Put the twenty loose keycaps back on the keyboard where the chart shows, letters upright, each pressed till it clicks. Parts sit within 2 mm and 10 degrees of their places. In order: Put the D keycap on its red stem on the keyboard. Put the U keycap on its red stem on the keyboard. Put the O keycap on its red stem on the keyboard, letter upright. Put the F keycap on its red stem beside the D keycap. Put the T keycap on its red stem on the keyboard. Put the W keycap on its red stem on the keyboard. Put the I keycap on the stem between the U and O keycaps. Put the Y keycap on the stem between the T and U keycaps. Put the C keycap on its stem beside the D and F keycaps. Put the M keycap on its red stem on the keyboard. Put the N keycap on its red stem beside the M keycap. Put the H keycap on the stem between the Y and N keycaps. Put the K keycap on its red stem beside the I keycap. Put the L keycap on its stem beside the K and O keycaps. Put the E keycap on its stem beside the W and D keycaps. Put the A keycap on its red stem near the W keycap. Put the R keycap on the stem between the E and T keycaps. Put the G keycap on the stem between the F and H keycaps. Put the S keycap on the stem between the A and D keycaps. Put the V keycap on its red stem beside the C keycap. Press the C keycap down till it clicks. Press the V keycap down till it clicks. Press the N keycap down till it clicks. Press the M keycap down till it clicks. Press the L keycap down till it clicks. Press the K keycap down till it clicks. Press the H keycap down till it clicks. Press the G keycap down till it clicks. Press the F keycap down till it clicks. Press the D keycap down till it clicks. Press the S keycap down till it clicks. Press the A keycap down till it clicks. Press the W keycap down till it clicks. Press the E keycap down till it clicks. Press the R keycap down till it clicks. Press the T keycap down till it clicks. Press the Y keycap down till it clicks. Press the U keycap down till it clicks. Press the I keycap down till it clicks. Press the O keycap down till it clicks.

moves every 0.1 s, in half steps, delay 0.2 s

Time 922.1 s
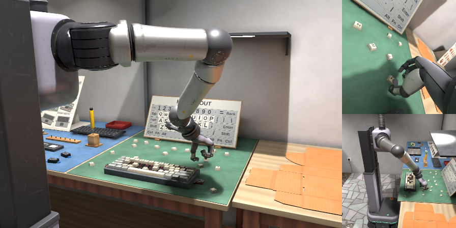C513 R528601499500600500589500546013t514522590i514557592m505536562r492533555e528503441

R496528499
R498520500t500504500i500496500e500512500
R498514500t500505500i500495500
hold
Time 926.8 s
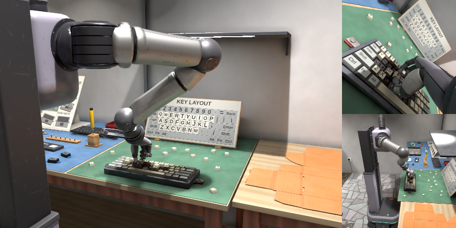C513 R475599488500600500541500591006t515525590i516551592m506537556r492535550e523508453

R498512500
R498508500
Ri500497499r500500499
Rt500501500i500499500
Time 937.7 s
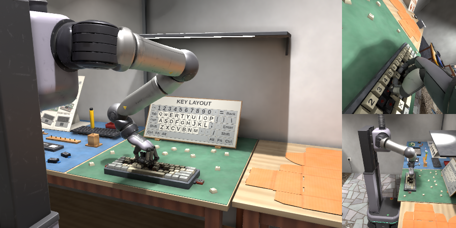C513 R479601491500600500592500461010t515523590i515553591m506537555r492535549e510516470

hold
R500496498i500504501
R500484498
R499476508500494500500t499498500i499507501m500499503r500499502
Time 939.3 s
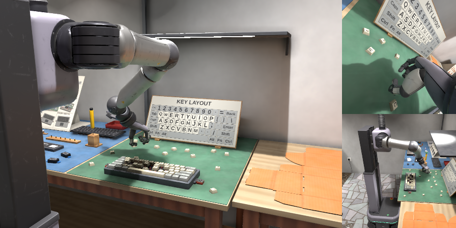C513 R469599537500600499580501560013t515522590i515558591m506537562r492534555e496509483

R466502640502406500500
R470502619502420500500
R476500593504438501500
R484502562504458503500
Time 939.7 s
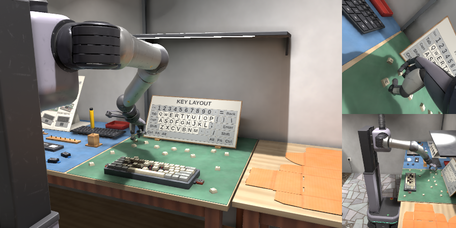C513 R463600561501600498536502593013t515522590i515558591m506537562r492534555e488512486

R492506533
R496508513
R499506504502498500500
hold
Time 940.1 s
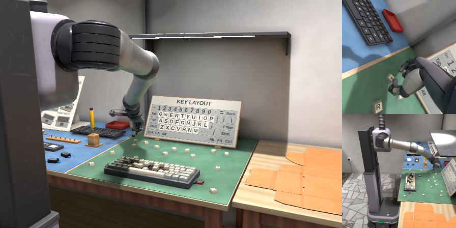C513 R461600571500600499513501599013t515522590i515558591m506537562r492534555e480518488

hold
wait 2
R498502498
R498504498
R498512498500498500500
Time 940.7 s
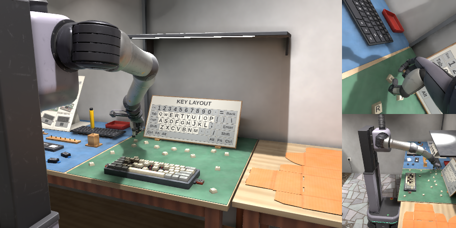C513 R461601572500600500512500599013t515522590i515558591m506537562r492534555e480518488

R498520500
R498528500
R498530500
R498526500
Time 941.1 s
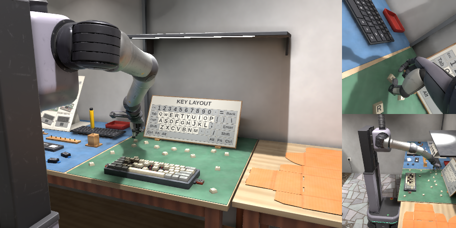C513 R461602572500600500512500599013t515522590i515558591m506537562r492534555e479520488

R498522498t500504500i500496500
Rt500505500i500495500
hold
Ri501495500
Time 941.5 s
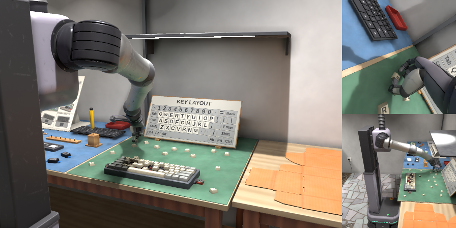C513 R461606572500600500512500599010t515523590i515556591m506537562r492534555e477523487

R498502500i501495500
Rt500497500i500499500
Rt500500499i500498499m500500499
Rt500501499m500500497r500500498
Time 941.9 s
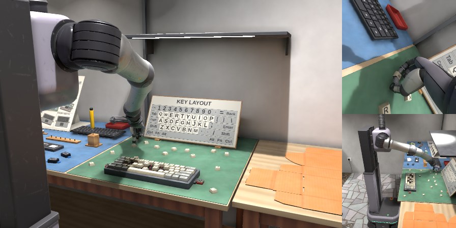C513 R461607572500600500512500599006t515525591i515551592m506537562r492534555e476524487

Rt500503499i500497499
Rm500500497r500500497
Rt500503499m500500497
Rr500500498
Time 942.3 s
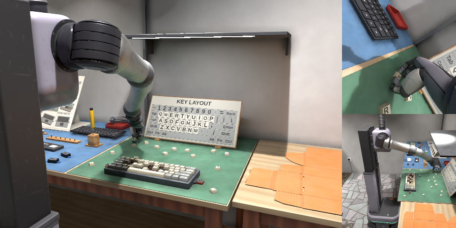C513 R460607571500600500512500599006t515525590i515551591m506537560r492534554e476524487

Rm500500498r500501498
hold
hold
R500496500
R500488498
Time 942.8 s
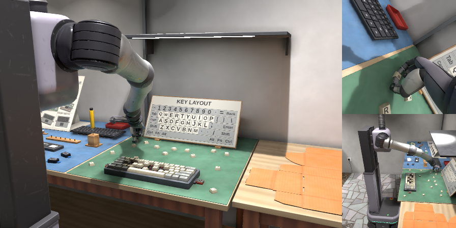C513 R460607571500600500512500599006t515525590i515551592m506537556r492535550e476524487

R500474490500514500500
R500464476500530500500i501496498m500500499r500500499
R501464456500558500500
R505472436500580500500
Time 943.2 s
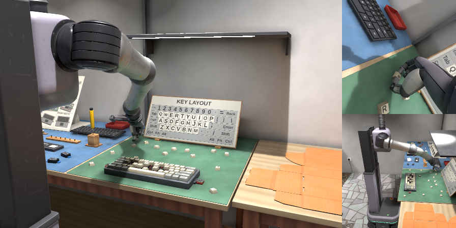C513 R460604570500600499518501598006t515525590i515551592m506537556r492535550e479519488

R505482420502602498500
R507490410502616498500e497488504
R506494406500626498500
R506498402498628498500
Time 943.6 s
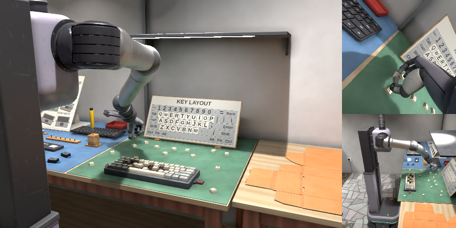C513 R461600559499600500564500577006t515525590i515551591m506537555r492535549e481513489

R505498399498628500500
R505496399498628500500
R505490399498630500500
R505488399498630500500
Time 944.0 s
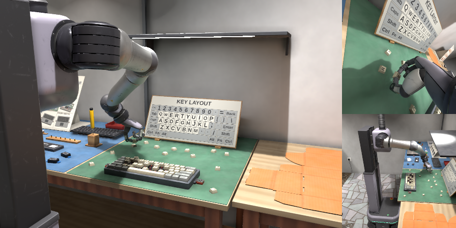C513 R463599545499600501597500523006t515525590i515550591m506537555r492535549e479514489

R505488399496630499500
R505490399496630499500
R505494399496630499500
R505496399498628500500
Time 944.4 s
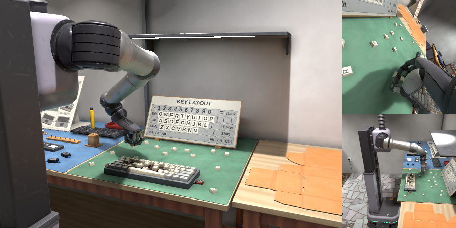C513 R464597527500600501583501444006t515525590i515550591m506537555r492535549e483518487

R505500397498628502500e588526448
R505500399498628502500
R506502406498622502500
R504502415498612502500
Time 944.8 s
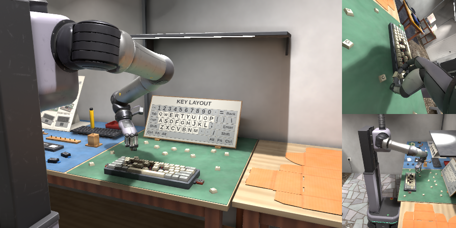C513 R465596512501600502533501406006t515525590i515551591m506537555r492535549e492520482

R501506431498590502500
R500508449498568502500
R499512469498540502500
R498512486
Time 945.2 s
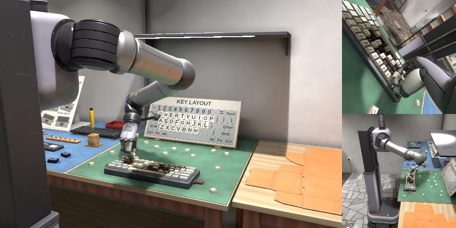C513 R466597498501600501470501405006t515525590i515551591m506537555r492535549e509523468

hold
hold
hold
hold
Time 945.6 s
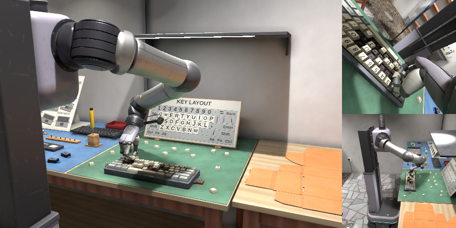C513 R466598496500600500462500407006t515525590i515551591m506537555r492535549e511524466

hold
R498506502500506500500
R498510502500512500500
R498512502
R498512500
hold
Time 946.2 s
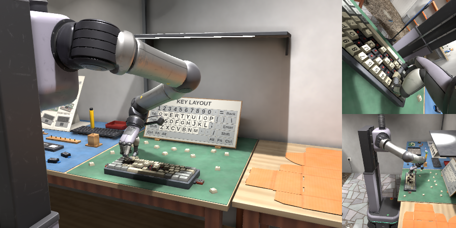C513 R466599496500600500459500409006t515525590i515551591m506537555r492535549e511524466

Rt501503499i500498499
R498504500t500501500i500499500
Rt500499500i500501500
Rt500497500i500502500
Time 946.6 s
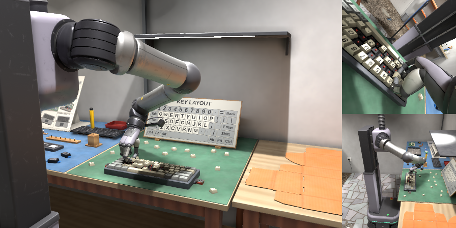C513 R466600496500600500457500410006t515525590i515551591m506537555r492535549e511525465

Ri500503500
Ri500503500
Rt500501500i500503500m500500503r500499503
Rt500501500m500500505r500499504
